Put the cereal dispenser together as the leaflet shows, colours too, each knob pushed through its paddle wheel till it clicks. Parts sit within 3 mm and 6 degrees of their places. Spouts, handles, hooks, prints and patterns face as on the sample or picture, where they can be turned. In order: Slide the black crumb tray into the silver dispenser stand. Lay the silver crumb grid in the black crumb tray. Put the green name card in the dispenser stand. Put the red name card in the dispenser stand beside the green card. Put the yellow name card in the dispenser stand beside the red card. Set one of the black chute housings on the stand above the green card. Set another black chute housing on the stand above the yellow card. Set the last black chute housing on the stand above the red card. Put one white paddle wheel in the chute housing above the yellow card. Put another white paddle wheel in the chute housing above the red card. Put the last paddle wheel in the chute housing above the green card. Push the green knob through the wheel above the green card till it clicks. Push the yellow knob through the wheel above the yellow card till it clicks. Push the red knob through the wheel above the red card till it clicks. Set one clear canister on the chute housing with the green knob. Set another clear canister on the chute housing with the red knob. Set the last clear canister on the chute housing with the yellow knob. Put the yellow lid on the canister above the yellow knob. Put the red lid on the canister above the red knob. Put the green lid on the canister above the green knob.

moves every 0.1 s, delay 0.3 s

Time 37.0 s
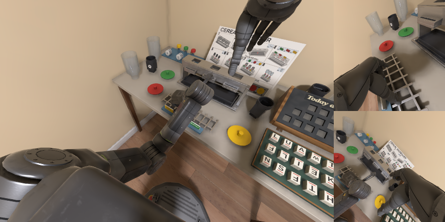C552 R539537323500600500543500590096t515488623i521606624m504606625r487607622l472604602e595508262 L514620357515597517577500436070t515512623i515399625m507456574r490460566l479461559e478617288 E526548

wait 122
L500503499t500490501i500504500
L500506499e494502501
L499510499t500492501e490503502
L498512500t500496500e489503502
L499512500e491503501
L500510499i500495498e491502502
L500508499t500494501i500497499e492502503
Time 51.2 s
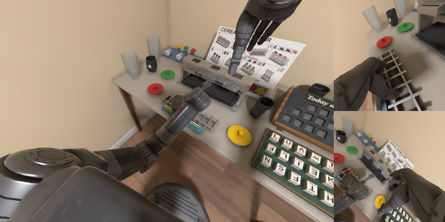C552 R539537323500600500543500590096t515488623i521606624m504606625r487607622l472604602e595508262 L514628357514597517577500436052t515495624i515399625m507456574r490460566l479461559e472619289 E526548

Lt500494500i500507502m500500499r500500499l500500499
Lt501485499i500516503m500500497r500500497l500500497
Lt502480498i501521503l501500497
Lt501484498m500500497r500500497l501499497
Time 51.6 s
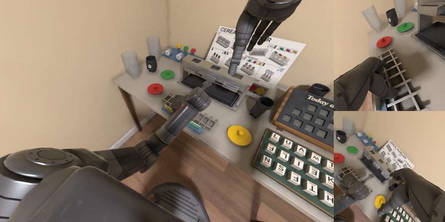C552 R539537323500600500543500590096t515488623i521606624m504606625r487607622l472604602e595508262 L514628357515597517577500436048t515492624i515400626m507456574r490460566l479461559e472619289 E526548

Lt501482498i501517501m500500497r500500497l501499498
Lm500500497l500500498
Lt501481497m500500497r500500497l500500498
Li500516500m500500497l500500498
Lm500500497r500499497l500499498
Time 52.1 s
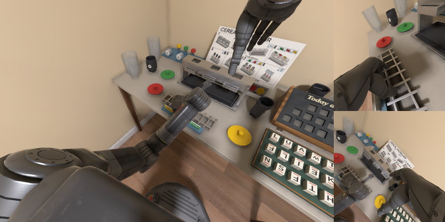C552 R539537323500600500543500590096t515488623i521606624m504606625r487607622l472604602e595508262 L514628357515597517577500436039t515487624i515408627m507456568r490460561l479460555e472619289 E526548

hold
L503499503502500499500t501483498i501517501m500500497r500499498l500499498
L506499507505500496500e496499504
L508499510509500493500e489501505
L508500510513500490500m500499499r500499499l500499499e486505499
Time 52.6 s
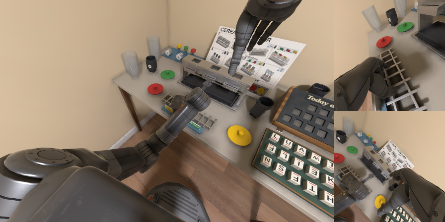C552 R539537323500600500543500590096t515488623i521606624m504606625r487607622l472604602e595508262 L514628357515597517577500436039t515486624i515408627m507456565r490459558l478459553e472619289 E526548

L509500509515500488500e487508491
L508500509516500487500e487509488
L509500509516499487500t503483498r499498500e484507491
L509501510515499487500e479504500
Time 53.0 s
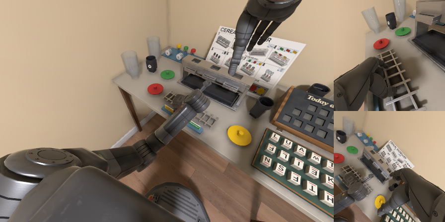C552 R539537323500600500543500590096t515488623i521606624m504606625r487607622l472604602e595508262 L517628361523593528577500436039t514486624i515408627m507456563r490459557l478459551e468619290 E526548

L508501509513500489500e478500508
L505501506510500492500e481499509
L503500503506500496500e489499506
hold
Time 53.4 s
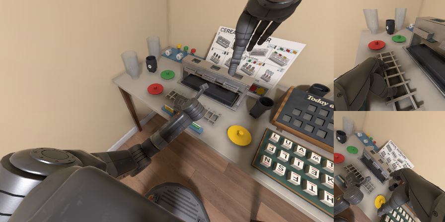C552 R539537323500600500543500590096t515488623i521606624m504606625r487607622l472604602e595508262 L522628367541578548577500436040t515486624i515408627m507455563r489457556l478458550e460622288 E526548

hold
hold
L500496499e499498504
L500491500e498496509
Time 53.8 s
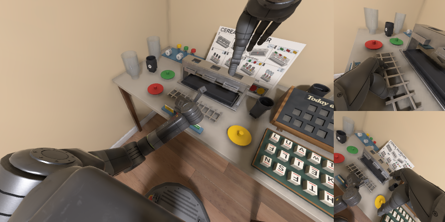C552 R539537323500600500543500590096t515488623i521606624m504606625r487607622l472604602e595508262 L523628369545572553577500436040t515486624i515408627m507455563r489457556l478458550e457622290 E526548

L502484501e498492515
L503478502e502492515
L503475502e506492512
L504477501
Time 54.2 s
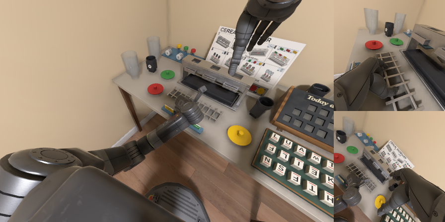C552 R539537323500600500543500590096t515488623i521606624m504606625r487607622l472604602e595508262 L523627369544572553577500436040t514486624i515408627m507455563r489457556l478458550e457620293 E526548

L503480501
L502487500
hold
L500496499
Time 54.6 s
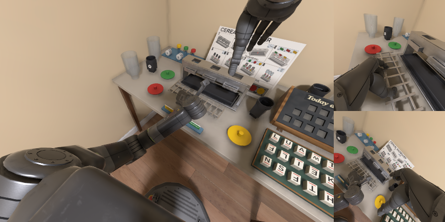C552 R539537323500600500543500590096t515488623i521606624m504606625r487607622l472604602e595508262 L525618370544572553577500436040t514486624i515408627m507455563r489457556l478458550e459618297 E526548

hold
hold
hold
hold
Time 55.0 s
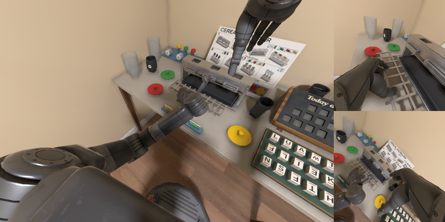C552 R539537323500600500543500590096t515488623i521606624m504606625r487607622l472604602e595508262 L525616370544572553577500436040t514486624i515408627m507455563r489457556l478458550e460617297 E526548

hold
L503496502501500497500
L507493506503500495500
L515490514505499493500
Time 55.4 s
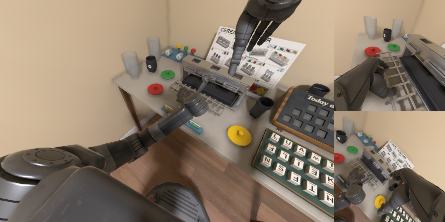C552 R539537323500600500543500590096t515488623i521606624m504606625r487607622l472604602e595508262 L525616370544572553577500436040t514486624i515408627m507455563r489457556l478458550e460617297 E526548

L522491521506499493500t504482498e511489514
L527498527504500494500e512483521
L526505529502500497500e516482519
L524509528e520484513
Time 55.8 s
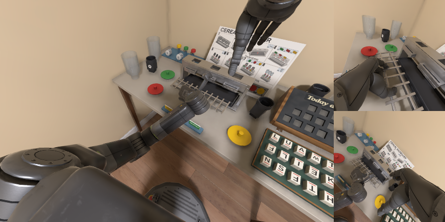C552 R539537323500600500543500590096t515488623i521606624m504606625r487607622l472604602e595508262 L531613376549565558577498437039t514486624i515408627m507455563r489457556l478458550e463615300 E526548

L522509525e522485510
L519507521e520485508
L518504519
L515502517
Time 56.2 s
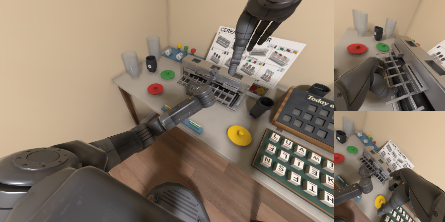C552 R539537323500600500543500590096t515488623i521606624m504606625r487607622l472604602e595508262 L541616387551563559577497437039t515486625i515408627m507455563r489457556l478458550e471608306 E526548

L513502515
L510504512
L509505509e509488507
L506506507e505488508
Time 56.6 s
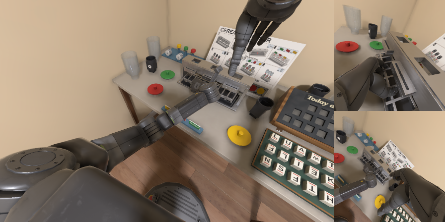C552 R539537323500600500543500590096t515488623i521606624m504606625r487607622l472604602e595508262 L548619395551563559577497437039t515486625i515408627m507455563r489456556l478458550e478602308 E526548

L504504506e504490507
L502503503e503495504
hold
hold
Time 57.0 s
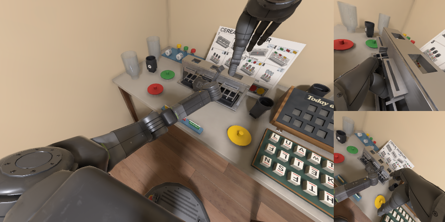C552 R539537323500600500543500590096t515488623i521606624m504606625r487607622l472604602e595508262 L551622399551563559577497437039t515486625i515408627m507455563r489456556l478458550e481598311 E526548

hold
hold
hold
hold
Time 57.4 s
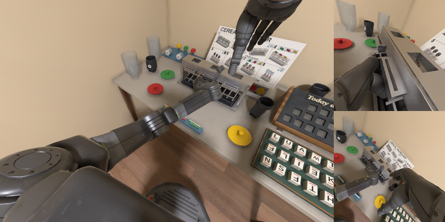C552 R539537323500600500543500590096t515488623i521606624m504606625r487607622l472604602e595508262 L551622399551563559577497437039t515486625i515408627m507455563r489456556l478458550e481598311 E526548

L499499499
L500501499499500501500
L500502499499500502500
L501502499498500502500e502494503
L500502499499500502500e500493505
L499501500499500502500e499494505
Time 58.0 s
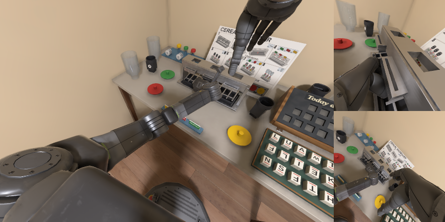C552 R539537323500600500543500590096t515488623i521606624m504606625r487607622l472604602e595508262 L551623399550564558577497437039t515486625i515408627m507455563r489457556l478458550e481597311 E526548

L497500499e499497503
L497498499499500501500
hold
L498499499499500500500
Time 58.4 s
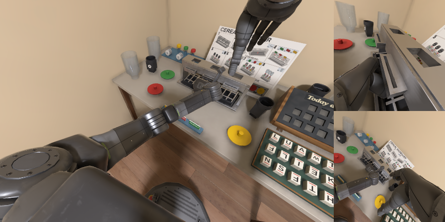C552 R539537323500600500543500590096t515488623i521606624m504606625r487607622l472604602e595508262 L551624399548566557577499437039t515486625i515408627m507455563r489457556l478458550e481595313 E526548

hold
L500498500t502483497
hold
L501498499
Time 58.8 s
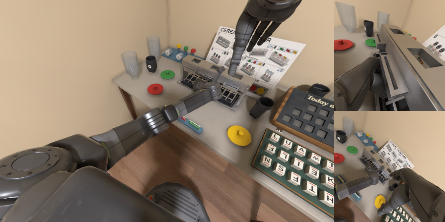C552 R539537323500600500543500590096t515488623i521606624m504606625r487607622l472604602e595508262 L550625399548567556577498437039t515486625i515408627m507455563r489456556l478458550e481595313 E526548

hold
hold
hold
L499499499t501491499i500509501
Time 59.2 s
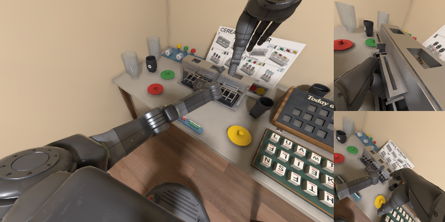C552 R539537323500600500543500590096t515488623i521606624m504606625r487607622l472604602e595508262 L551625399548567556577498437039t515486624i515408627m507455563r489456556l478458550e482595313 E526548

L498499500t500500501i500501500
Lt500501500i500499500
L498499500t500501500i500498500
L498499500t500501499i500498500
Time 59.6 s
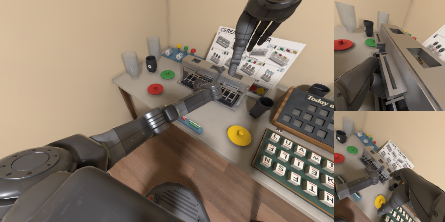C552 R539537323500600500543500590096t515488623i521606624m504606625r487607622l472604602e595508262 L551625399548567556577498437040t515486624i515407627m507455563r489456556l478458550e482595313 E526548

L498499501t500501500
L498499501
L498499500i500502500
L498499500i500503500
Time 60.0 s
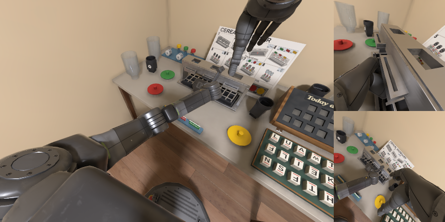C552 R539537323500600500543500590096t515488623i521606624m504606625r487607622l472604602e595508262 L550625400548567556577498437044t515489624i515405626m507455563r489457556l478458550e481595313 E526548

L498499500i500504500
hold
Lt500498500
hold
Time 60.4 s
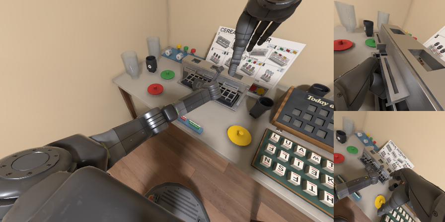C552 R539537323500600500543500590096t515488623i521606624m504606625r487607622l472604602e595508262 L550625400548567556577498437044t515491625i515407627m507455563r489456556l478458550e481595313 E526548

Lt500497499i500501500
hold
hold
Lt499496500
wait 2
L500498499i500502500
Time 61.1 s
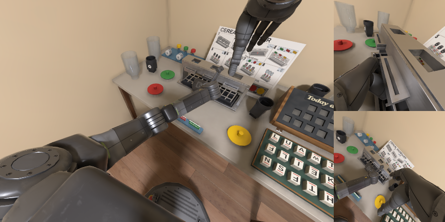C552 R539537323500600500543500590096t515488623i521606624m504606625r487607622l472604602e595508262 L550625400548567556577498437043t515490624i515409626m507455563r489456556l478458550e481595313 E526548

L501498498
Li500503500
L501499497t500497501
Li501504501
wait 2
Lt500497500
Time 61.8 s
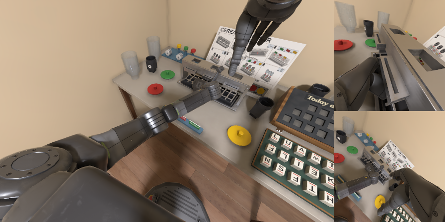C552 R539537323500600500543500590096t515488623i521606624m504606625r487607622l472604602e595508262 L550625400548567556577498437042t515489625i515408626m507455563r489457556l478458550e481595313 E526548

Li500505500
Lt500500499i500502501
hold
Lt500500499i500501501
hold
Lt499500500
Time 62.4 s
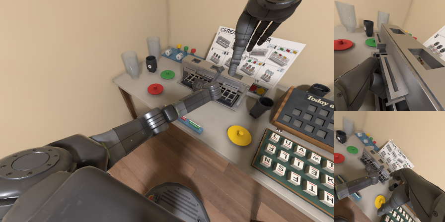C552 R539537323500600500543500590096t515488623i521606624m504606625r487607622l472604602e595508262 L550625399548567556577498437043t515490625i515408627m507455563r489457556l478458550e481595313 E526548

Li500501500
hold
Lt500500501
Li499500500
hold
Lt499500500
Li500500499
Lt500501499
hold
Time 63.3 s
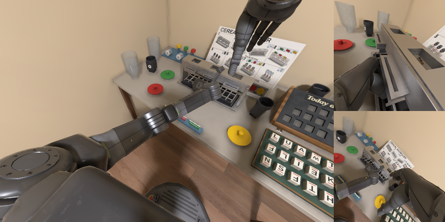C552 R539537323500600500543500590096t515488623i521606624m504606625r487607622l472604602e595508262 L550625400548567556577498437045t515491625i515408627m507455563r489456556l478458550e481595313 E526548

hold
hold
hold
hold
hold
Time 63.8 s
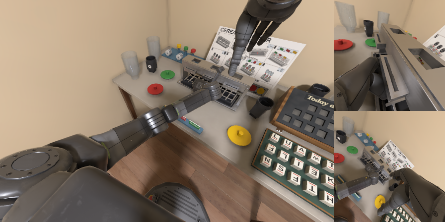C552 R539537323500600500543500590096t515488623i521606624m504606625r487607622l472604602e595508262 L550625400548567556577498437045t515492624i515408626m507455563r489456556l478458550e481595313 E526548

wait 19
Lt500498500i500501500
Lt500508501i500494500m500501504r500502503l501502503
Lt500512500i500492499m500501506r500501504l500501503
Lt500511500i500493499m500500506r500502506l501502506
Lm500500506r500500504l500501503
Lt500503500m500500505
L500498499i500500499m500501505r501501504l501501504
Lt500498501i500502501m500500502
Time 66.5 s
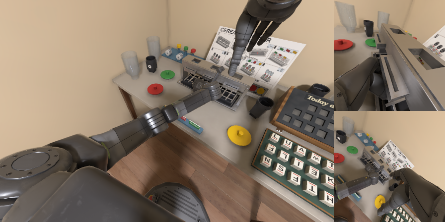C552 R539537323500600500543500590096t515488623i521606624m504606625r487607622l472604602e595508262 L550625400548567556577498437059t515502625i515401626m507456570r490459562l478460556e481595313 E526548

Lt500490501i500509502m500500499r500501500l501500501
Lt500502499i500501500m499500500r500500501l500500501
Lm500500501
Ll500500501
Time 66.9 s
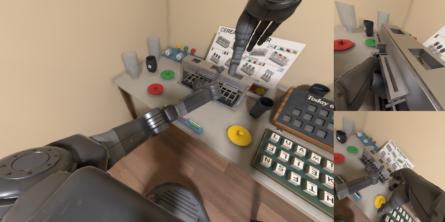C552 R539537323500600500543500590096t515488623i521606624m504606625r487607622l472604602e595508262 L550625400548567556577498437055t515500625i515403626m507456573r490460565l479461559e481595313 E526548

Lt500502500
Lt500502500
hold
Lt500502500
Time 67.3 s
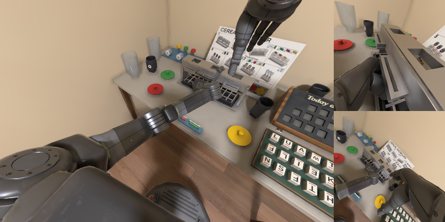C552 R539537323500600500543500590096t515488623i521606624m504606625r487607622l472604602e595508262 L550625400548567556577498437059t515503625i515402625m507456574r490459566l479461560e481595313 E526548

hold
L499499500t500503500
L498497499t500503499
L496493498
L494490494
L492488491
L489487486t500499500
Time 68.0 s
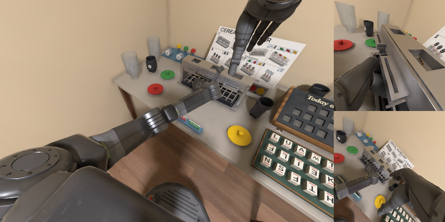C552 R539537323500600500543500590096t515488623i521606624m504606625r487607622l472604602e595508262 L550624399548567556577498437061t515505624i515402625m507456574r490459566l479461560e480596313 E526548

L484485481
L480482477
L477479474e475512500
L478477474
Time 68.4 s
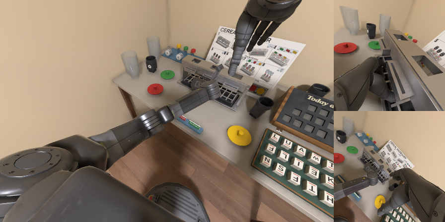C552 R539537323500600500543500590096t515488623i521606624m504606625r487607622l472604602e595508262 L545619394548567556577498436061t515505624i515402625m507456574r490459566l479461560e474600313 E526548

L480478476
L484482481
L489488487
L494493493
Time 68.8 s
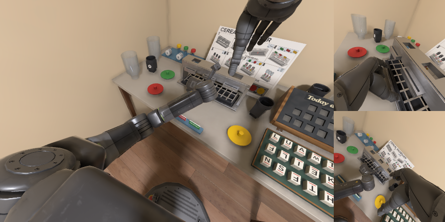C552 R539537323500600500543500590096t515488623i521606624m504606625r487607622l472604602e595508262 L537610384548567556577498436061t515505624i515402625m507456574r490459566l479461560e465604312 E526548

L498496497
hold
hold
hold
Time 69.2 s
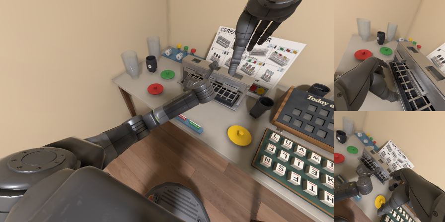C552 R539537323500600500543500590096t515488623i521606624m504606625r487607622l472604602e595508262 L534607381548567556577498437061t515505624i515402625m507456574r490459566l479461560e463605312 E526548

hold
Lt500501500i502498500m499500505
Lt500503500i504496500m498494525
Lt500505499i507494499m498469545
Lt500506499i507495499m499444542
Lm500447523
Lm504470504
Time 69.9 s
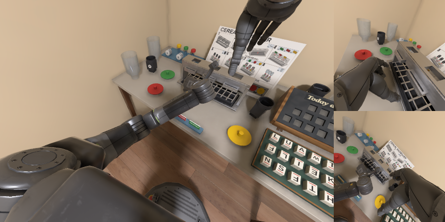C552 R539537323500600500543500590096t515488623i521606624m504606625r487607622l472604602e595508262 L534607381548567556577498437070t515508624i519397625m504449603r490459566l479461560e463605312 E526548

Lm502487499
hold
L499499498500501501500t500497501i500503501m500504500
L499498494500503502500t500491501i500509501m500512500
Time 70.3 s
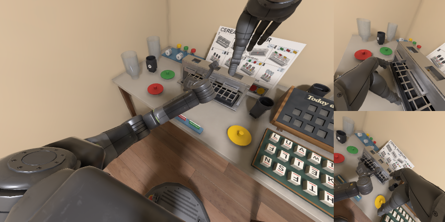C552 R539537323500600500543500590096t515488623i521606624m504606625r487607622l472604602e595508262 L534607381548567556577498437096t515512623i524395624m506397625r490459566l479461560e463605312 E526548

L498496488501505503500t500489501i500512501m500512500
L496494479501509506500t500488500i500511499m500512500e486501501
L495493472501512508500t500488500i500510499m500512500e481501502
L494492468501514510500t500487500i500511500m500512500
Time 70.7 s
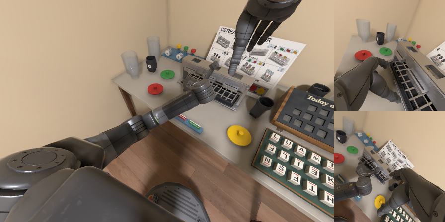C552 R539537323500600500543500590096t515488623i521606624m504606625r487607622l472604602e595508262 L534607378548568555575500434084t515504624i524404626m506405625r490459566l479461560e461605312 E526548

L494491466502515510500t500486500i500513500m500512500
L495491466502516510500t500488500i500513500m500512500
L495492466501516510500t500490500i500512500m500512500
L495493468501516510500t500491500i500512500m500512500e484496504
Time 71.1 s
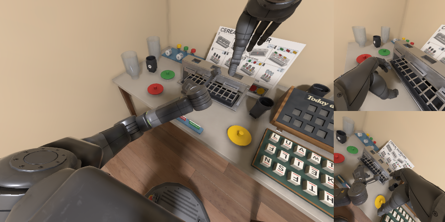C552 R539537323500600500543500590096t515488623i521606624m504606625r487607622l472604602e595508262 L532604366549574547561510421054t515488624i524419625m506420625r490459566l479461560e454606312 E526548

L495494470502515510500t500491500i500511500m500510500e485495506
L496497474502515510500t500490500i500505500m500505500
L497500477501516510500t500497500i500501500m500501500
L498501480501516510500t501488496i499507498m500507497r500500498l500500499
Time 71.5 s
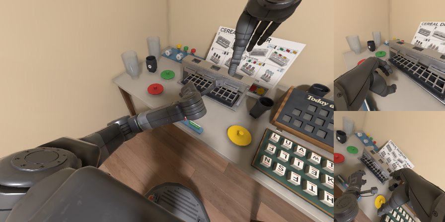C552 R539537323500600500543500590096t515488623i521606624m504606625r487607622l472604602e595508262 L530602354548579539542518411029t515477624i524432625m506433625r490459566l479461560e449606313 E526548

L498503481502516510500t500498500i500502500m500502500r500501500l501500500
L498505483502515510500t500494498i500502499m500502499r500500499
L498507485501515510500t501484495i499507498m500507497r500500498l500499498
L499508487501516510500t500502500i500499500m500499500r499500500l500499500e486491505
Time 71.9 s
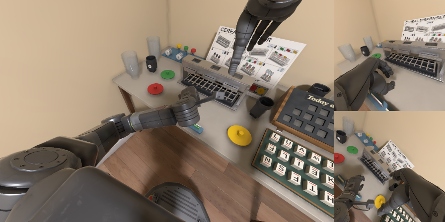C552 R539537323500600500543500590096t515488623i521606624m504606625r487607622l472604602e595508262 L529602345544585531519525405012t516467623i523439624m506440624r490459565l479461559e443604314 E526548

L499509488502516511500t501495499i500503500m500503500r500500499l500500499e486490506
L499509489502516510500t499510504i501495502m500494503r500500502l500500501
L499510489501516510500
L500510490501515510500m500496501l500500501
